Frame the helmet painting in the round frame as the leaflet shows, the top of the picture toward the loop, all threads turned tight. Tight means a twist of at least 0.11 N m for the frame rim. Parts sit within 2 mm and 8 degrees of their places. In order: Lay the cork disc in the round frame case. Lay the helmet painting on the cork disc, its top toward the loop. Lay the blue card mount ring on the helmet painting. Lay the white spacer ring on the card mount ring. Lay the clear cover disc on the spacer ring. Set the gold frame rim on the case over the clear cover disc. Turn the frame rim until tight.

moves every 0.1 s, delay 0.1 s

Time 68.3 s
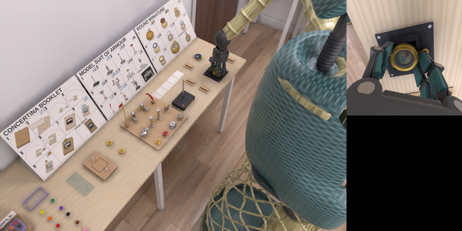C553 R565825578500600500458500591055e638672582

R500500500500500501509
hold
hold
R500499499500498500500
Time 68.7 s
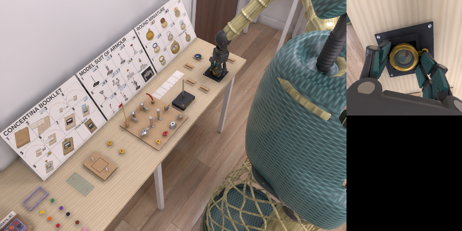C553 R565825578500600500458500591064e639672582

R500499499500489500500
R500500499500477500500e497498500
R499500500501464499500e496498500
R499499500501454499500
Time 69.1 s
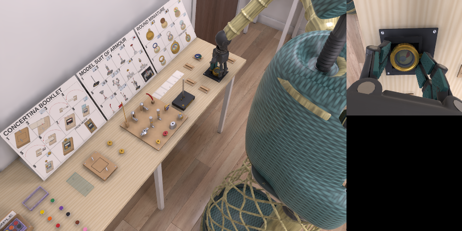C553 R565825578500600500430500572064e638672582

R499499499500450500500e493494500
R500500499500450500500
R501500500501450500500e494495499
R500499500501449500500e494496499
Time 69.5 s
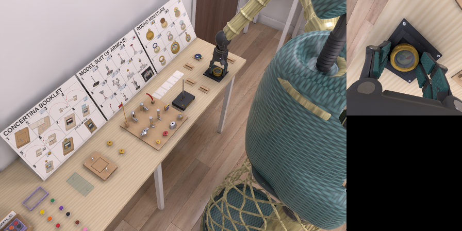C553 R565825578500600500400500503064e635669581

R500499499501449499500e495497500
R499499499500449499500
R500500499500450500500e492495499
R500500500501449500500e495496499
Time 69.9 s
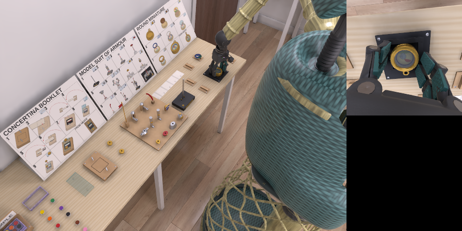C553 R565825578500600500426500433064e632667581

R500500499501449500500e497498500
R499499499500449500500
R500500500500450500500e493496499
R500500500501450500500e496498499
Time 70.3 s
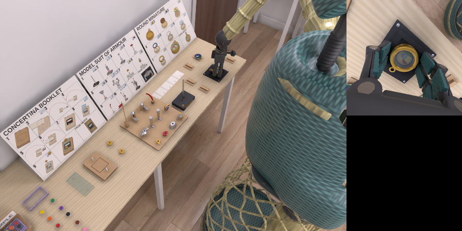C553 R565825578500600499494499400064e629665581

R500499499501449500500e496497499
R500498499501449500500e495496499
R500499500501450499500e497499500
R500500500501450499500
